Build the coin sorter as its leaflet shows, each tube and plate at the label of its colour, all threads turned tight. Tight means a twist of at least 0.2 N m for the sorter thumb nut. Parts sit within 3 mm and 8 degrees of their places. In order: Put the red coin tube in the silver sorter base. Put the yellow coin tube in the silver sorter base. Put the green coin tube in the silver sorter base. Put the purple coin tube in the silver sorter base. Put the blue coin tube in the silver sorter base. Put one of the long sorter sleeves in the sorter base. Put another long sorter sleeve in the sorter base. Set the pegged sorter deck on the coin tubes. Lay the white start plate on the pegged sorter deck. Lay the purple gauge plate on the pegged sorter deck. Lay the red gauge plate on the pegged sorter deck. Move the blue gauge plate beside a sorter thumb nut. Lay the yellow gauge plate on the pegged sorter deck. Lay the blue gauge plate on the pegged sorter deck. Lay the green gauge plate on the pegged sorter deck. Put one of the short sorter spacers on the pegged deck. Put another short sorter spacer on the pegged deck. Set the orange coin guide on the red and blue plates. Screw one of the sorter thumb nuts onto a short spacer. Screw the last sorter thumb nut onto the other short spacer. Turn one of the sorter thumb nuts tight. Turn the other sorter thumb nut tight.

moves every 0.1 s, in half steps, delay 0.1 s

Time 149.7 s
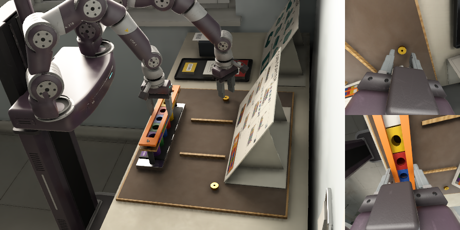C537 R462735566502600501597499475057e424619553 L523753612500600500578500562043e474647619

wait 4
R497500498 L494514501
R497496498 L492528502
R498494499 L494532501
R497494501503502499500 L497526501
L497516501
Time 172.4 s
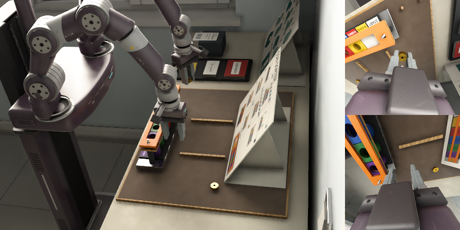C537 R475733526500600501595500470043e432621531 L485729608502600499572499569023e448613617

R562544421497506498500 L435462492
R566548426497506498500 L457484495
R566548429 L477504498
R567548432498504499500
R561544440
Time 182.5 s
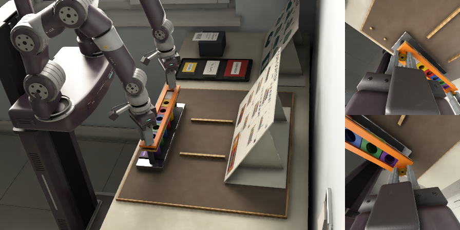C537 R451732527501600500541499409025e418613532 L471732606501600499518499402023e443611615

R497498501500618500500 L497498501503618499500
R497498501500620500500 L497498501502616501500
R497498501500620500500 L497498501502616501500
R497498501500618500500 L499498502501618498500
R497498501500618500500 L499498502501618498500
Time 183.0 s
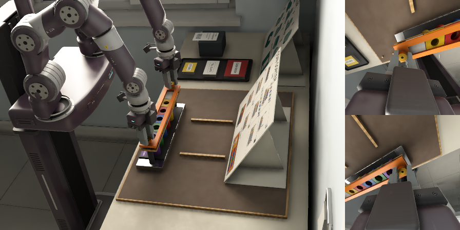C537 R451732527501600499437500422025e418613532 L471732606501600499422500438023e443611615

R498498499500618500500 L499498502501618498500
R498498499500618500500 L499498502501618498500
R498498499500620500500 L499498502501618498500
R498498499500620500500 L499498502501616498500
R498498499500618500500 L499498502501616498500
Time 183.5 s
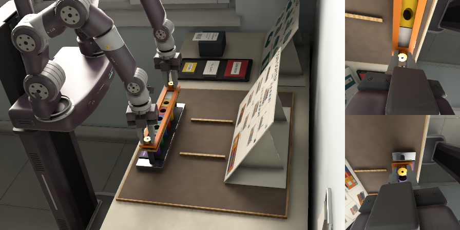C537 R451732527501600500405501531025e419613532 L471732606500600499413500550023e444611616

R497498498500618500500 L497498501501618498500
R497498498500620500500 L497498501501618498500
R497498498500620500500e496504499 L497498501501618498500
R497498498500610500500 L497498501501610498500
R497498498500570500500 L497498501499568497500
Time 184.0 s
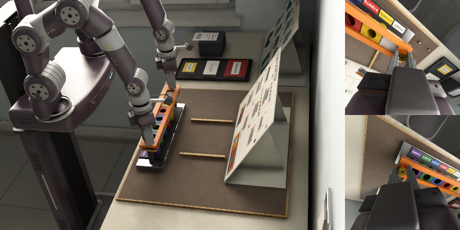C537 R451732527501600500473500596025e418613532 L471732606500600500492500600023e443611615

L497498501498526499500
R496498499500504500500 L497498501500504500500
hold
hold
R496498499500500500510 L497498501500500500510
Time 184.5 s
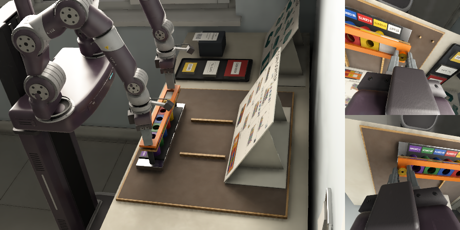C537 R451732527501600500494500600025e418613532 L471732606501600500513500599023e443611615

R496498499500500500508
hold
L500500500
R500498500500490500500 L500500500500492500500
R500498500500452500500 L500498500500452500500
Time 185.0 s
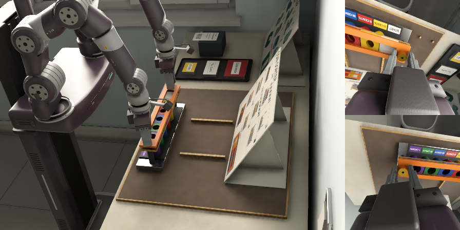C537 R451732527501600500491500600033e418613532 L471732606501600500511500599033e443612615

R497498501500410500500 L497498501500410500500
R497498501500390500500 L497498501500390500500
R497498501500386500500 L497498501500386500500
R497498501500386500500 L497498501500386500500
R497498501500386500500 L497498501500386500500
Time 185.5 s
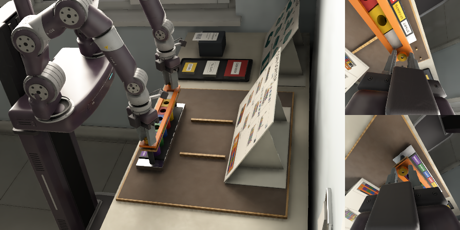C537 R451732527501600500420501560033e418613532 L471732606500600500433500574033e443612615

R497498501500386500500 L497498501498386499500
R497498501500386500500 L497498501498386499500
R497498501500386500500 L499498502500386500500
R497498501500386500500 L500498500500386500500
R497500501500386500500 L498498499500386500500
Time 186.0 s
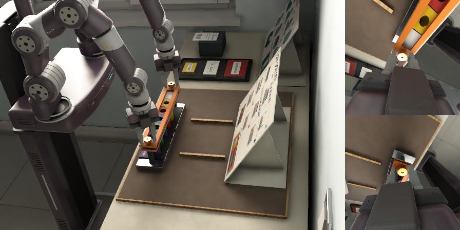C537 R451732527501600499408500460033e418613532 L471732606501600500402501478033e443611616

R497500501500386500500 L497498501500384500500
R497498501500386500500 L497498501500384500500
R497498501500384500500 L497498501498386499500
R500498500500384500500 L499498502498386499500
R500498500500386500500 L499500502500386500500
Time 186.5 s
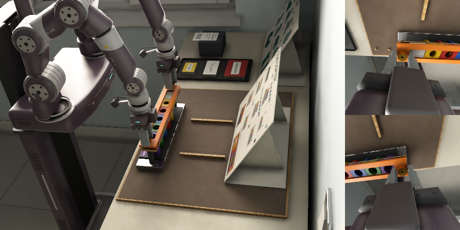C537 R451732527501600499490500400033e418613532 L471732606501600500471500404033e443611615

R497498501500386500500 L498500499499386502500
R497500501500386500500 L498498499498386499500
R497498501500386500500 L497498501498386499500
R497498501500386500500 L497498501500386500500
R497498501501386498500 L497498501500386500500
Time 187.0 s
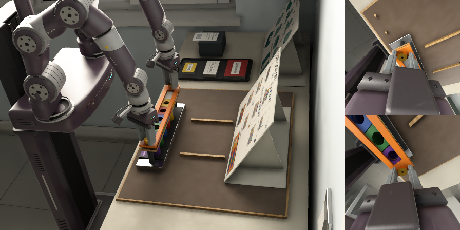C537 R451732527501600500582499442033e419613532 L471732606501600500569499428033e443611615

R500498500501386498500 L499498502500386500500
R498498499498386499500 L497498501498386499500
R497498501498386499500 L497498501498386499500
R497498501500386500500 L497498501500386500500
R497498501500392500500 L499498502500392500500
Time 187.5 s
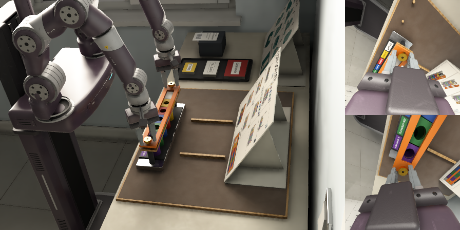C537 R451732527501600500590499543033e419612532 L471732606501600500597499525033e443611616

R499500502500432500500 L500500500500432500500
R499500502500476500480 L497500501500476500480
hold
hold
hold
R496498499500508500500 L497498501500508500500
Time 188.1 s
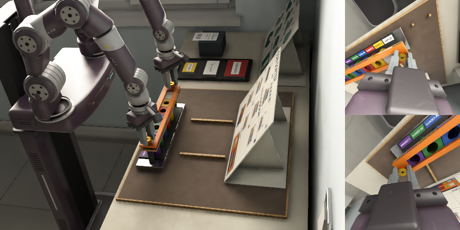C537 R451732527501600500566500575024e419613532 L471732606500600500579500561023e443612615

R496498499500546500500 L497498501500546500500
R496498499500590500500 L497498501500588500500
R496498499500610500500 L497498501500610500500
R497498501500614500500 L497498501500614500500
R497498501500616500500 L497498501500614500500
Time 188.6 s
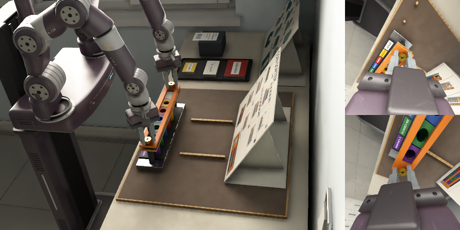C537 R451732527501600500595499531024e419612532 L471732606501600500599499511023e443611615

R497498501500616500500 L497498501500614500500
R497498501500614500500 L497498501500614500500
R496498499500614500500e494504501 L497498501500614500500e501500498
R497498498500616500500 L497498501500614500500
R497498498500616500500 L497498501501614498500
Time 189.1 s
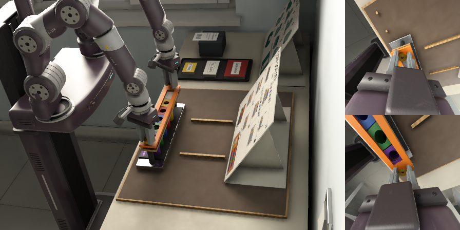C537 R451732527501600500573499432024e418613532 L471732606501600500559499419023e443611616

R497498498500614500500 L497498501501614498500
R497498498500614500500 L497498501500614500500
R496498499500614500500 L497498501500614500500
R496498499500614500500 L497498501501616498500
R497498498500614500500 L497498501501616498500
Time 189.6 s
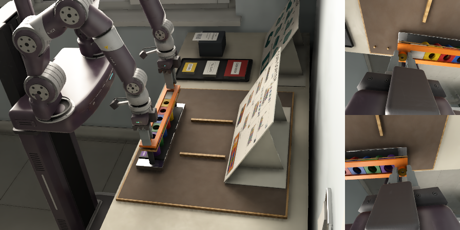C537 R451732527501600500477500403024e418613532 L471732606501600499459500409023e443611616

R497498498500614500500 L497498501501614498500
R497498498500614500500 L497498501503614499500
R497498498500614500500 L497498501503614499500
R496498499500614500500 L497498501501614498500
R496498499500614500500 L497498501501614498500
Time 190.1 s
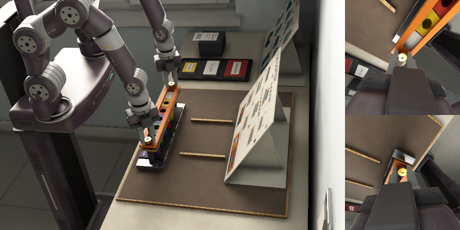C537 R451732527501600499404501472024e419613532 L471732606500600499400500491023e443611615

R496498499500614500500 L497498501501616498500
R496498499500616500500 L497498501501616498500
R496498499500616500500 L497498501501614498500
R496498499500614500500 L497498501501614498500
R496498499500614500500 L497498501501614498500
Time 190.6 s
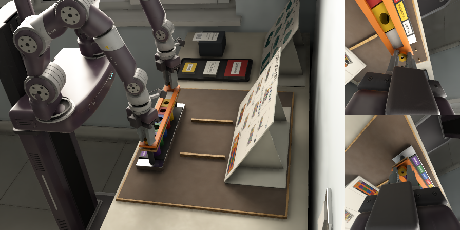C537 R451732527501600499429501570024e419613532 L471732606500600500443500582023e443611615

R496498499500606500500 L497498501500606500500
R496498499500568500500 L497498501500568500500
hold
R496498499500504500500
hold
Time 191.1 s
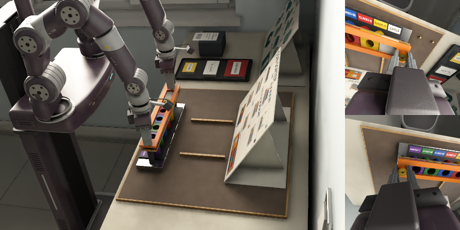C537 R451732527501600500493500600024e419613532 L471732606501600500512500599023e443611615

R496498499500500500510 L497498501500500500510
R496498499500500500509
hold
R500498500
R500498500500490500500 L500498500500492500500
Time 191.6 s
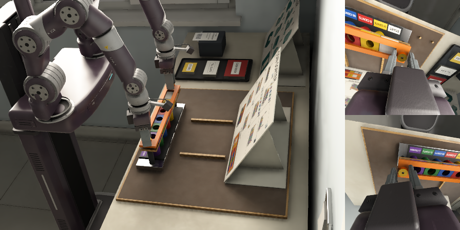C537 R450732527501600500493500600033e419613532 L471732606500600500512500599033e443611615

R500498500500452500500 L500498500500452500500
R497498501500410500500 L499498502500410500500
R497498501500390500500e494504501 L497498501500390500500e501500498
R497498501500386500500 L497498501500386500500
R499498502500386500500 L498498499500386500500
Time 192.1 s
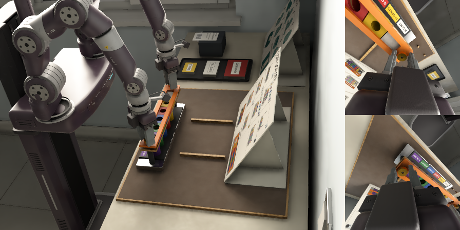C537 R451732527500600499434501575033e418613532 L471732606500600500449500586033e444611615

R499500502500386500500 L500500500500386500500
R498500499500386500500 L499500502500386500500
R498498499500386500500 L497498501500386500500
R497498501500386500500 L497498501500386500500
R497500501500386500500 L497498501500386500500
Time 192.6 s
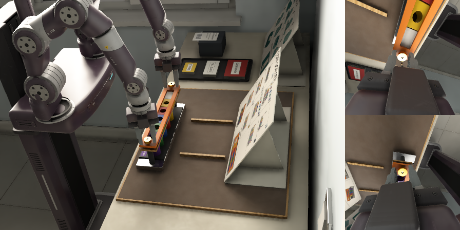C537 R451732527501600499402501480033e418613532 L471732606500600500400500498033e444611615

R497500501500384500500 L497498501500386500500
R499498502500384500500 L498498499500386500500
R499498502500386500500 L500498500500386500500
R497498501500386500500 L499498502500386500500
R498498499500386500500 L497500501498384499500
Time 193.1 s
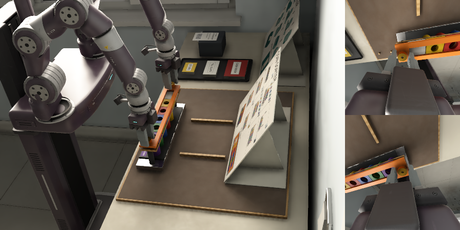C537 R451732527501600500470500405033e418613532 L471732606501600500452500412033e444611615

R498498499500386500500 L497500501498384499500
R497498501500386500500 L497498501500386500500
R497498501498386499500 L497498501500386500500
R497498501498386499500 L497498501500386500500
R497498501500386500500 L497498501500386500500
